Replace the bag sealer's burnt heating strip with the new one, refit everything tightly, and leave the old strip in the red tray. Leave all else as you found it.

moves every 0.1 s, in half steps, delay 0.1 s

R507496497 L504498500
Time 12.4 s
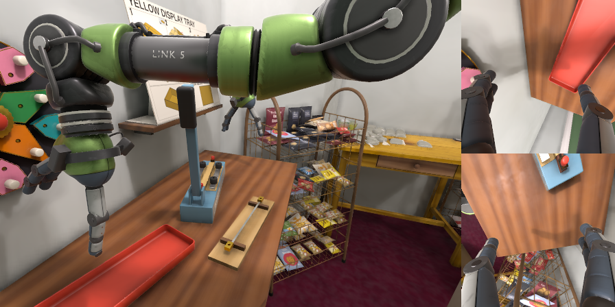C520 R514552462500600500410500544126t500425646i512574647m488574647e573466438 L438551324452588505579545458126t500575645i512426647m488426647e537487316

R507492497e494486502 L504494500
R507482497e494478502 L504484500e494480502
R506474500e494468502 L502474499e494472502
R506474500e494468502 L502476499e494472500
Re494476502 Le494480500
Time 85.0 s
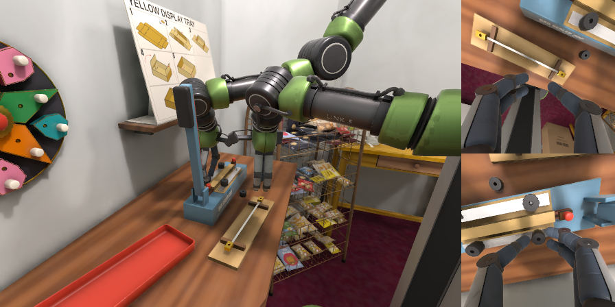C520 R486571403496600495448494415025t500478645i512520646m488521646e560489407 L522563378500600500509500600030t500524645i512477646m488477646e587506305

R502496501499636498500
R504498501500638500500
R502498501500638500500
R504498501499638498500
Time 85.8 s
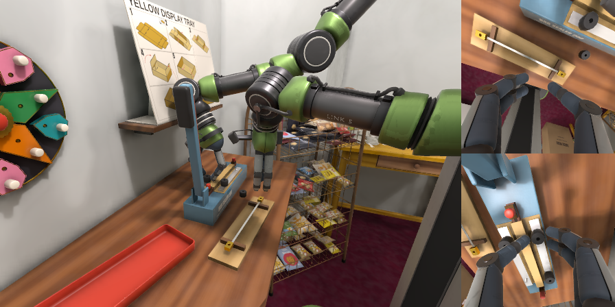C520 R485571403495600503418494557026t500478645i512521646m488521647e556487415 L522563378500600500509500600030t500524645i512477646m488477646e588506305

R502498499500638500500
R502498499498638501500
R502498499498636501500
R502498499498636501500
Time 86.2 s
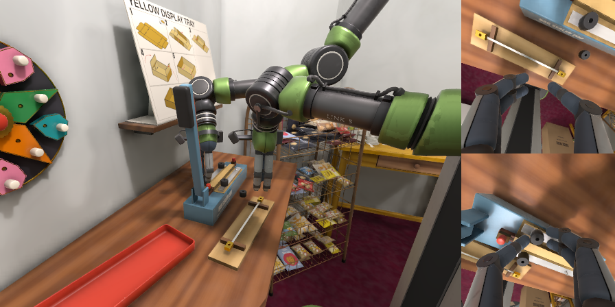C520 R485571403499600506485494599026t500478645i512521646m488521647e567495418 L522563378500600500509500600030t500524645i512477646m488477646e587506305

R502498499498636501500
R502498499499638502500
R502498499501634502500
R502498499501626502500
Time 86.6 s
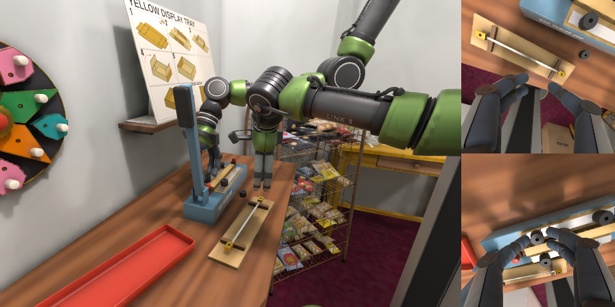C520 R485571403504600504561494579026t500478645i512521646m488521647e579501417 L522563378500600500509500600030t500524645i512477646m488477646e587506305

R499498498499592504500
R499498498499552504500
hold
hold
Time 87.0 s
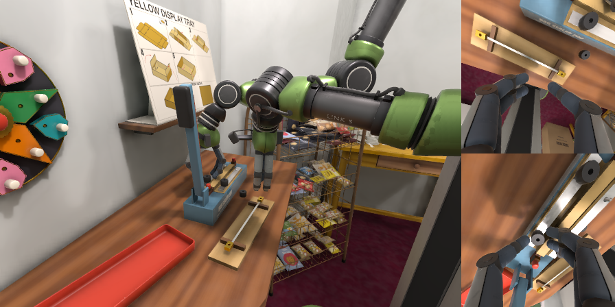C520 R485571403505600502595495531026t500478645i512521646m488521647e585502415 L522563378500600500509500600030t500524645i512477646m488477646e587506305

hold
hold
Rt500504500i500496500m500495500
R502500499
Rt500504500i500496500m500495500
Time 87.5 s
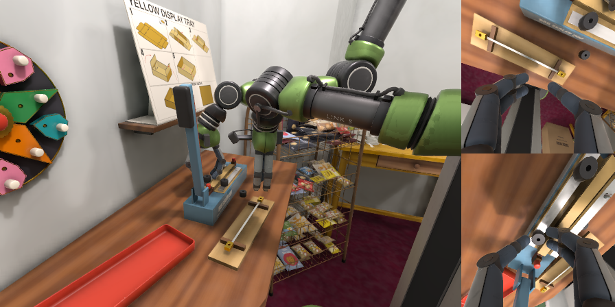C520 R485571403505600502596495529023t500480645i512519646m488519647e585503415 L522563378500600500509500600030t500524645i512477646m488477646e587506305

R502500499t500505500i500496500m500495500
Rt500500501i500499500m500499500
Rt500503499i500498499m500497499
Rt500506497i500497499m500495498
Rt500509496i500495498m500493497
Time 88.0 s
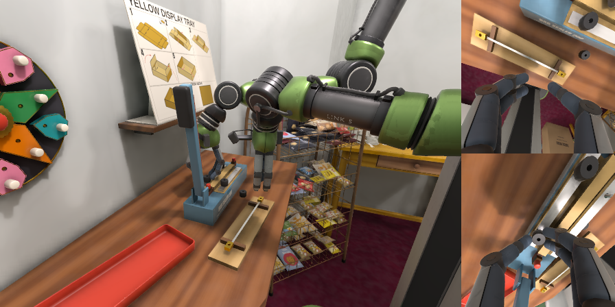C520 R485571403505600502596495529017t500482646i512515646m488516647e585503415 L522563378500600500509500600030t500524645i512477646m488477646e587506305

R502500499499492498500
R504498499499470498500t500510496i500494498m500492497
R504498501500440500500t500508497i500495499m500493498
R504498501500408500500t500507498i500496499m500494499
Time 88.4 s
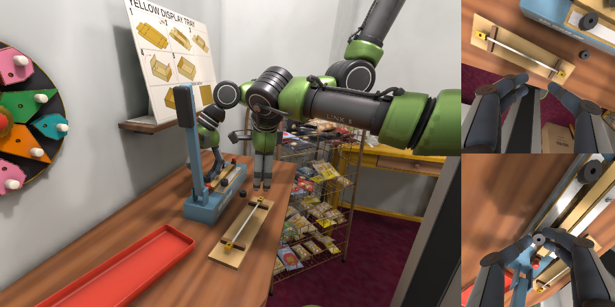C520 R485571403505600502592494538014t500483645i512514645m488515646e584502415 L522563378500600500509500600030t500524645i512477646m488477646e587506305

R504498499500384500500t500508497m500494498
R504498499500372500500t500510497i500496499m500494498
R506498498498368501500t500511496
R506498498498366501500i500495498
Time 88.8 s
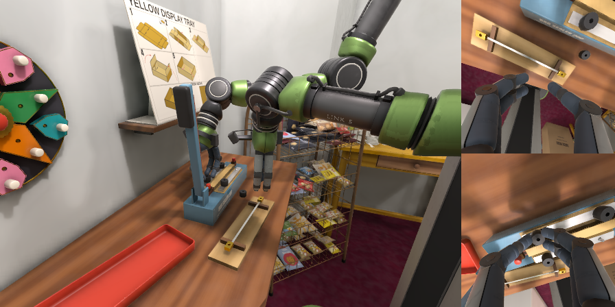C520 R485571403503600506550493587014t500482645i512513646m488514646e579500417 L522563378500600500509500600030t500524645i512477646m488477646e587506305

R504498501498366499500
R504498501498366499500
R505498503498366499500
R507498502499366498500
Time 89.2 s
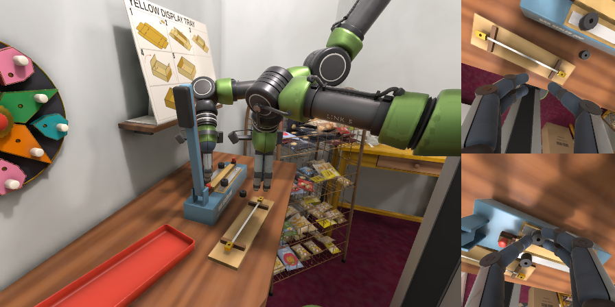C520 R485571402498600506474494596014t500483645i512513645m488514646e568495418 L522563378500600500509500600030t500524645i512477646m488477646e587506305

R505498503499366498500
R505498503501366498500
R505496503501366498500
R505496503501368498500
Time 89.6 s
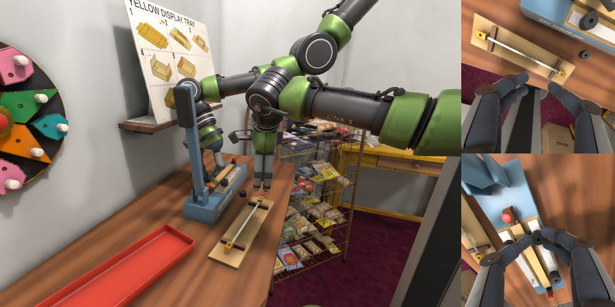C520 R485571402494600503413494550014t500483645i512513645m488514646e556487415 L522563377500600500509500600030t500524645i512477646m488477646e587506305

R504496505501368498500
R504498505502368499500
R504498505502366499500
R503498503502366499500
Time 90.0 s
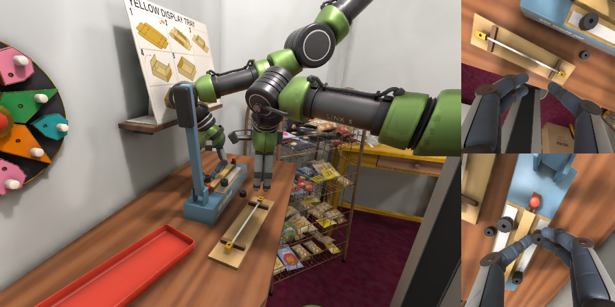C520 R486571403494600498404494474014t500483645i512514646m488514646e552483410 L522563377500600500509500600030t500524645i512477646m488477646e587506305

R501498504502368499500
R501498504502368499500
R501498502502368499500
R501498502502368499500
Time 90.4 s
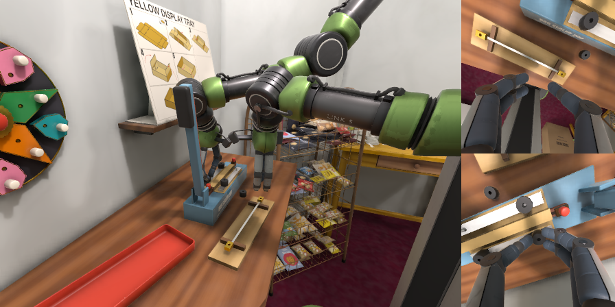C520 R486571403497600495450494414014t500484645i512514646m488515646e558488407 L522563378500600500509500600030t500524645i512477646m488477646e587506305

R501498502500368500500t500509497i500494498m500492497
R501498502500368500500
R500496500501368502500
R500498500501368502500
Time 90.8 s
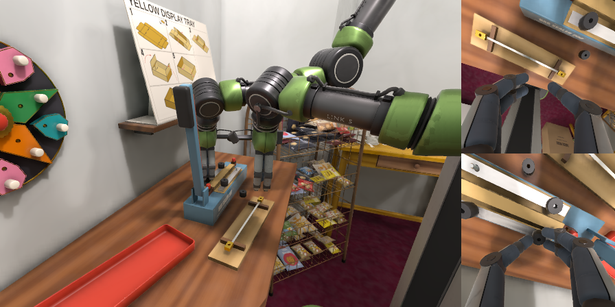C520 R485571403502600494525494403014t500484645i512514646m488515646e570495408 L522563378500600500509500600030t500524645i512477646m488477646e587506305

R502498499501368502500
R502498499501368502500
R502498499501384504500
R502498499501424504500
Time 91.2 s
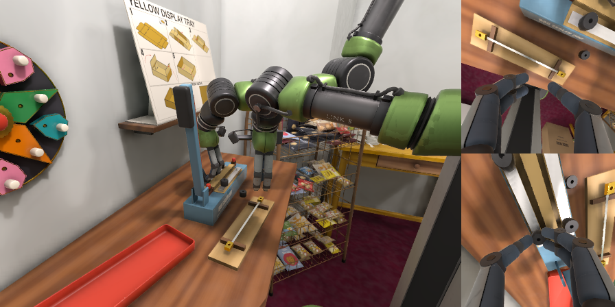C520 R485571403506600497586494449014t500483645i512514646m488515646e580501411 L522563378500600500509500600030t500524645i512477646m488477646e587506305

hold
Rt500508497i500495498m500493497
Rt500509497i500494498
Rt500506498i500497499m500495498
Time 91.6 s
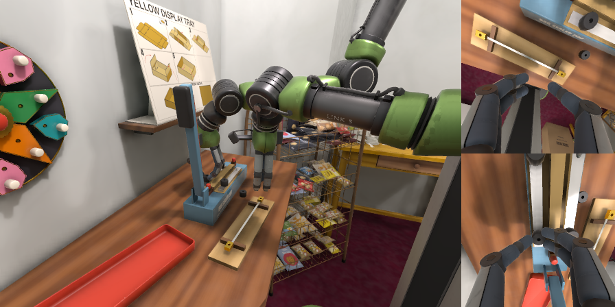C520 R485571403505600499596495471014t500483645i512514646m488515646e584502413 L522563378500600500509500600030t500524645i512477646m488477646e587506305

Rt500505499m500496499
R502498501500506500500t500502500i500499500m500498500
R502498501500516500500t500499500i500501500m500501500
R504498501500544500500t500498500i500502500m500501500
R504498501500576500500t500497500i500503500m500503500
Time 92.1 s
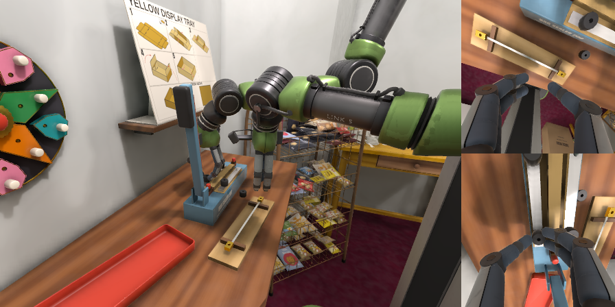C520 R485571403505600498594495466017t500482645i512515646m488516647e584502413 L522563378500600500509500600030t500524645i512477646m488477646e587506305

R504498501500604500500i500503500
R502500501500622500500
R501498502500632500500
R502498501500638500500t500499500i500503501m500502500
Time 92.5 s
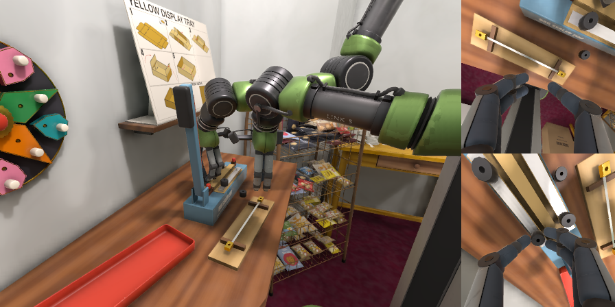C520 R486571403503600495558494419022t500479645i512518646m488518647e579500410 L522563378500600500509500600030t500524645i512477646m488477646e587506305

R502498501502638499500m500502500
R502498501502638499500t500499500m500502500
R502496501502638499500t500499500i500502500
R504496501502638499500m500501500
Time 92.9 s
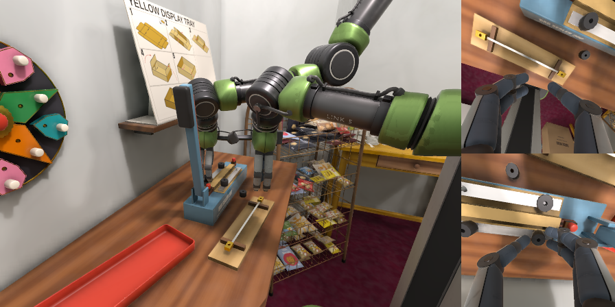C520 R486571403499600494480494402025t500478646i512520647m488520647e566493407 L522563378500600500509500600030t500524645i512477646m488477646e587506305

R504496501501638498500
R504498501499636498500
R502498501499638498500
R504498501500638500500
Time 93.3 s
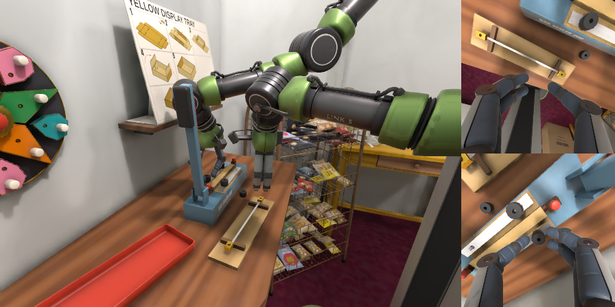C520 R486571403495600497415494447026t500478646i512521647m488521647e555485408 L522563378500600500509500600030t500524645i512477646m488477646e587506305

R502496501500638500500
R504498501499636498500
R504498499499638498500
R504498499498638499500
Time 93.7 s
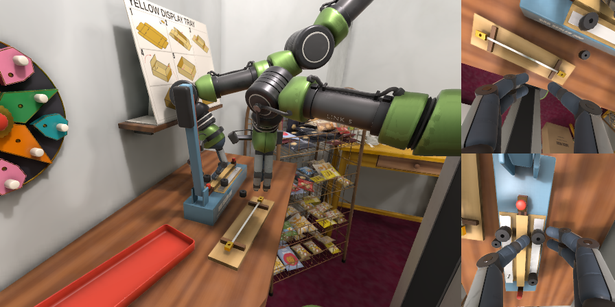C520 R486571403494600502403494525026t500478646i512521647m488521647e552484412 L522563378500600500509500600030t500524645i512477646m488477646e587506305

R502498499498638501500
R502498499498638501500
R502498499500638500500
R502498499498638501500
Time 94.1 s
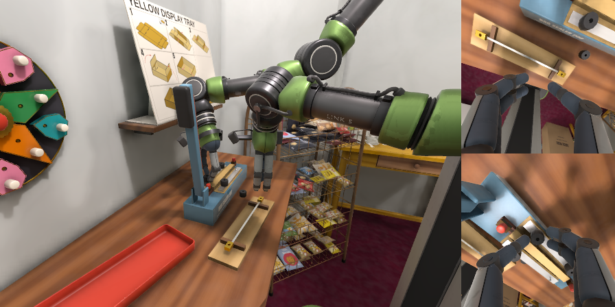C520 R485571403497600505452494588026t500478646i512521647m488521647e560490417 L522563378500600500509500600030t500524645i512477646m488477646e587506305

R502498499498636501500
R504498499498636501500
R502500499500638500500
R502500499501638502500
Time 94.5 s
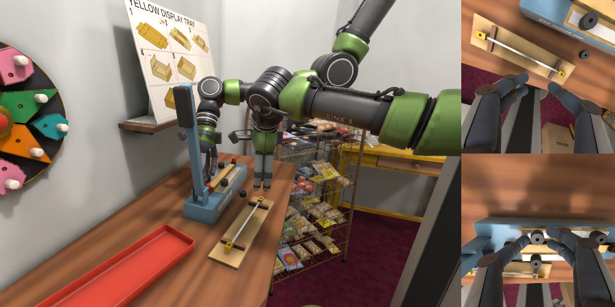C520 R485571403502600506531494595026t500478646i512521647m488521647e573498418 L522563378500600500509500600030t500524645i512477646m488477646e587506305

R500498500501634502500
R502498499499630502500
R499498498499600504500
R499498498499560504500
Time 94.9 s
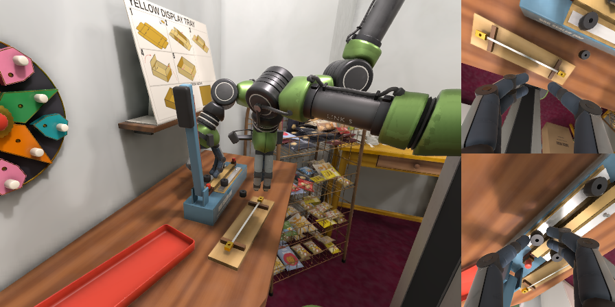C520 R486571403506600503589494545026t500478646i512521647m488521647e583502416 L522563378500600500509500600030t500524645i512477646m488477646e587506305

hold
hold
hold
hold
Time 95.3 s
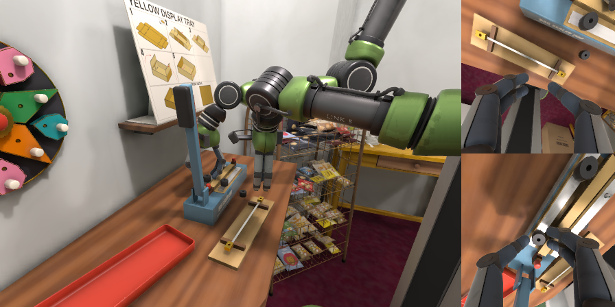C520 R485571403505600502596495529026t500478646i512521647m488521647e585503415 L522563378500600500509500600030t500524645i512477646m488477646e587506305

Rt500505500i500495500m500495500
R504500499
Rt500505500m500495500
Ri500495500m500495500
Rt500503499i500499499m500498499
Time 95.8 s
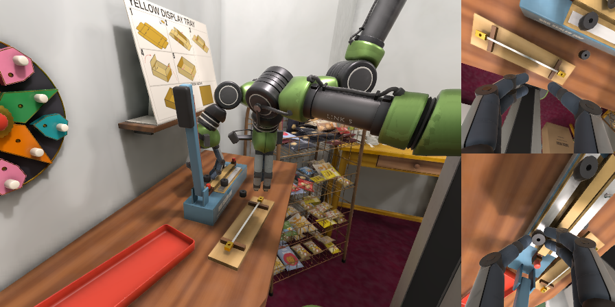C520 R485571403504600502596495529018t500481646i512517647m488517647e585503415 L522563378500600500509500600030t500524645i512477646m488477646e587506305

Rt500506497i500497498m500496498
Rt500510496i500495498m500494497
Rt500510496i500494498m500493497
R504498499500494500500
R504498499500474500500t500510497
R504498499499448498500
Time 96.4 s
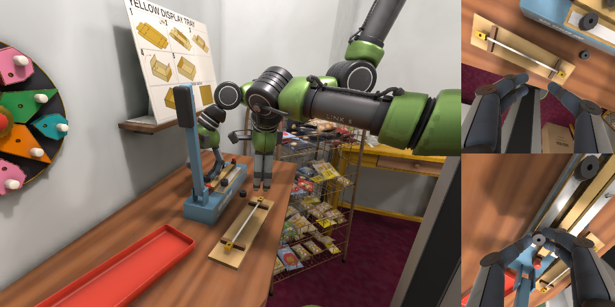C520 R485571403505600502595495530014t500483645i512514645m488515646e585503415 L522563378500600500509500600030t500524645i512477646m488477646e587506305

R504498499499414498500m500494498
R506498498500388500500
R506498498500374500500
R506498498498368501500
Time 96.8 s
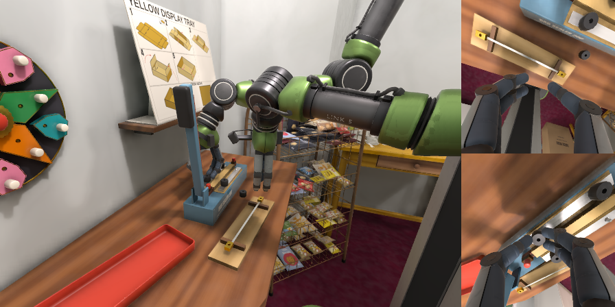C520 R485571403504600504575494566014t500483645i512514645m488514646e581501416 L522563378500600500509500600030t500524645i512477646m488477646e587506305

R506498500498366499500
R506498500498366499500
R506498500498366499500
R506498500498366499500
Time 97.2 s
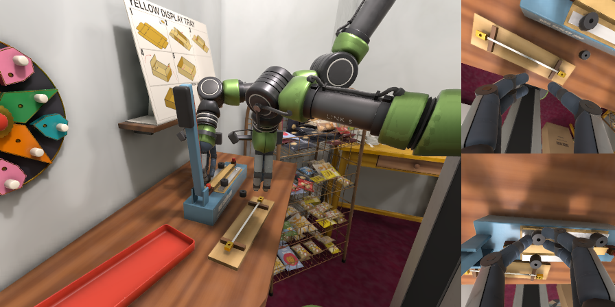C520 R485571402500600506507494600014t500483645i512514645m488514646e571497418 L522563377500600500509500600030t500524645i512477646m488477646e587506305

R507498502499366498500
R505498503499366498500
R505498503499366498500
R505496503499366498500
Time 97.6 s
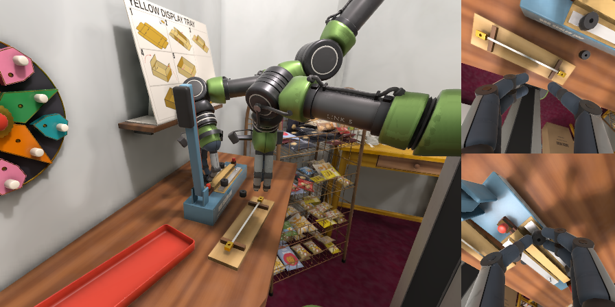C520 R485571402495600504435494576014t500483645i512514645m488514646e559490416 L522563377500600500509500600030t500524645i512477646m488477646e587506305

R505496503501366498500
R503496503501366498500
R503496503502368499500
R503498503502368499500
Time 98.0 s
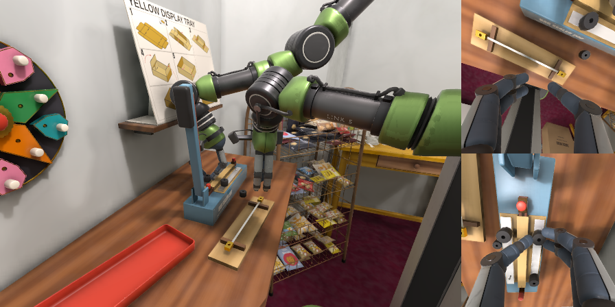C520 R486571402494600500400494507014t500484645i512514646m488515646e552483412 L522563378500600500509500600030t500524645i512477646m488477646e587506305

R503498503502368499500
R501498504502368499500
R501498504502368499500
R501498502500368500500
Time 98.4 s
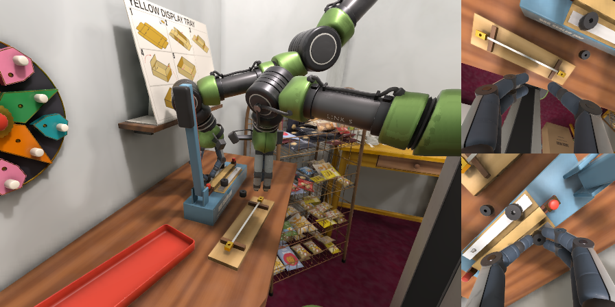C520 R486571403496600496424494435014t500484645i512514646m488515646e555486408 L522563378500600500509500600030t500524645i512477646m488477646e587506305

R501498502500368500500
R500498500501368502500
R500498500502368501500
R502496499502368501500
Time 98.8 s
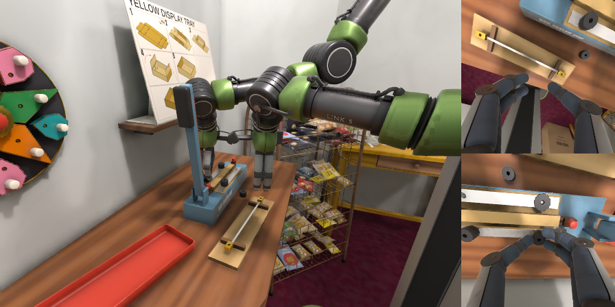C520 R486571403500600494492494401014t500484645i512514646m488515646e566493407 L522563378500600500509500600030t500524645i512477646m488477646e587506305

R502496499501368502500
R502498499501368502500
R502498499501368502500
R502498499501378502500
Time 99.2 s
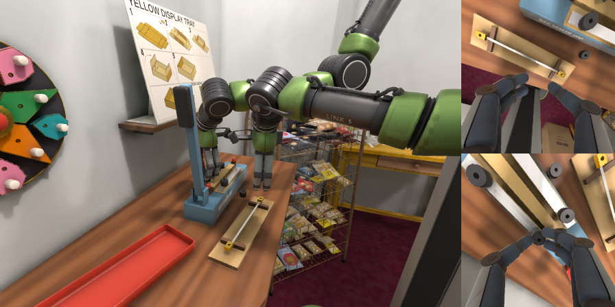C520 R485571403504600496564494424014t500484645i512514646m488515646e578500410 L522563378500600500509500600030t500524645i512477646m488477646e587506305

R502496499501416502500
R502492499
R504484499498486501500
R504480499
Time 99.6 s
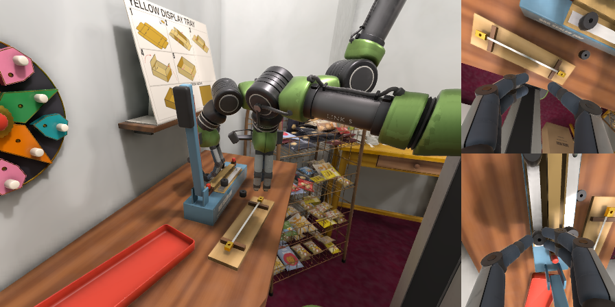C520 R485570403505600499595495469014t500484645i512514646m488515646e584502413 L522563378500600500509500600030t500524645i512477646m488477646e587506305

R504482499
hold
hold
hold
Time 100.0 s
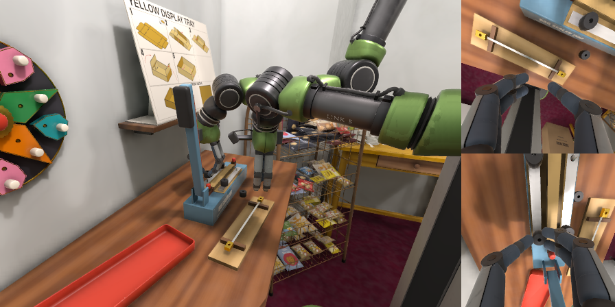C520 R485568403505600498595495470014t500484645i512514646m488515646e584502413 L522563378500600500509500600030t500524645i512477646m488477646e587506305

hold
hold
hold
R500498500
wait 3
R509478510500502500500i500494498
R519460523500504500500
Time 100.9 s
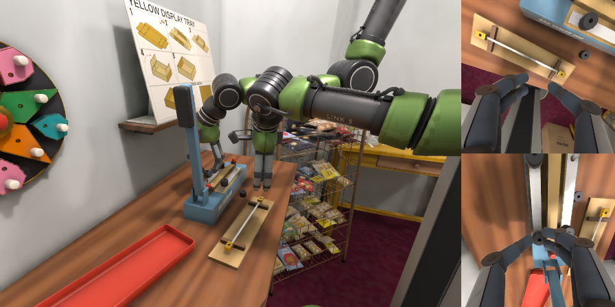C520 R485568403505600498595495470014t500484645i512514646m488515646e584502413 L522563378500600500509500600030t500524645i512477646m488477646e587506305

R544458558500512500500
R568470588500518500500
R580482608500522500500
R582490613500524500500
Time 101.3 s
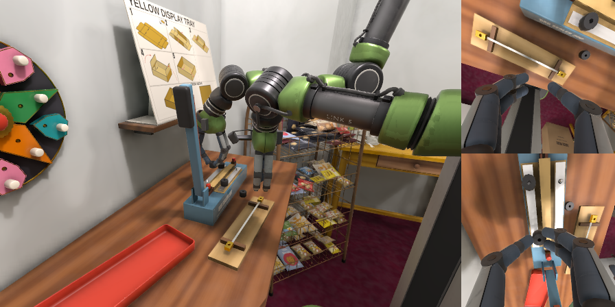C520 R491562411505600498594495465014t500484645i512514646m488515646e591504416 L522563378500600500509500600030t500524645i512477646m488477646e587506305

R577494606502524499500
R571498600501524498500
R565504591501522498500
R561512586501522498500
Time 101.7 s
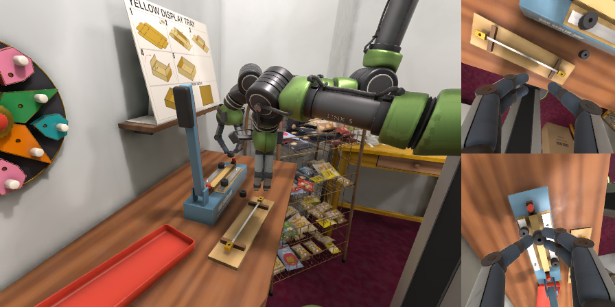C520 R504561429504600497588495452014t500484645i512514646m488515646e603507419 L522563378500600500509500600030t500524645i512477646m488477646e587506306

R559526580502522499500
R555538573500524500500
R552556564500526500500
R547570553500528500500
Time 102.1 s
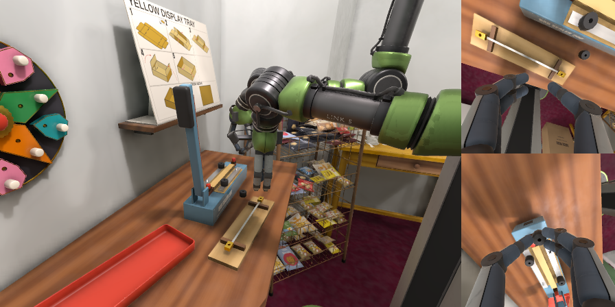C520 R514564444505600496580494441014t500484645i512514646m488515646e610507419 L522563378500600500509500600030t500524645i512477646m488477646e587506306

R540582538502526501500
R530584524502522501500
R520576513502516501500
R510562505
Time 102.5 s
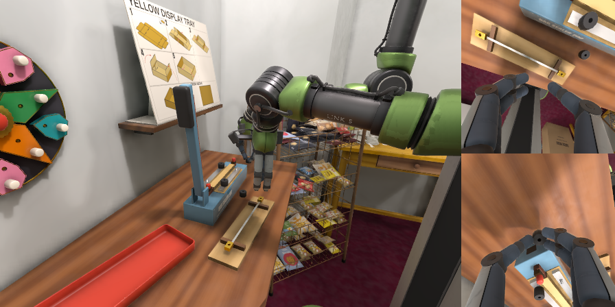C520 R521577451504600496570494429014t500484645i512514646m488515646e613507419 L522563378500600500509500600030t500524645i512477646m488477646e587506306

R504538501
hold
hold
hold
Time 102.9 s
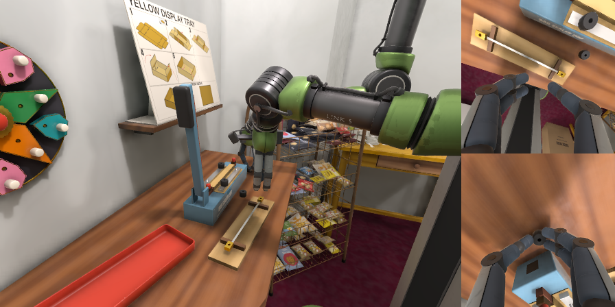C520 R522586452503600496568495427014t500484645i512514646m488515646e613507419 L522563378500600500509500600030t500524645i512477646m488477646e587506306

hold
R502504499
R502508499
R502510499
R502510499
